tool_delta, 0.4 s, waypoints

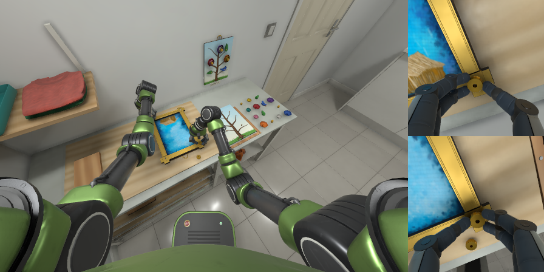R -26 683 429, 4 100 0, 99 -4 15, 17, tips 0 -17 144, 12 17 146, -12 17 146. L -362 684 623, 4 100 -1, -100 4 2, 18, tips 0 18 145, 12 -18 146, -12 -16 146. Base. Head 0 55. Camera 1538, 0 82 57, 100 0 0

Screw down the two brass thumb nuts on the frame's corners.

R502500499501496614484t500507497i500495498m500495498 L499500499499504614484t500495499i500503499m500504499 B500500500 E500500
